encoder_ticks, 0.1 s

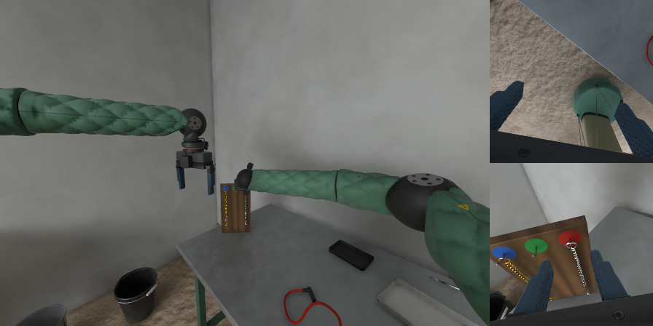R joints 103 -6 -102 72 -131 50 -105, 926 407 1101, 78 39 -50, 45 -90 0, 45. L joints -8 121 25 119 124 -87 37, 573 425 1217, 0 0 -100, 0 -100 0, 110. Torso joints 603. Base. Camera 147 47 1417, 89 41 -21, 42 -91 0
3225,1980,892,2862,555,2620,851,45,1958,3429,2327,3405,3455,1063,2474,110,603,0,0,2048

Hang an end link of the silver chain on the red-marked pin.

3247,2007,900,2929,554,2652,876,49,1957,3429,2327,3404,3454,1063,2473,110,603,0,0,2048
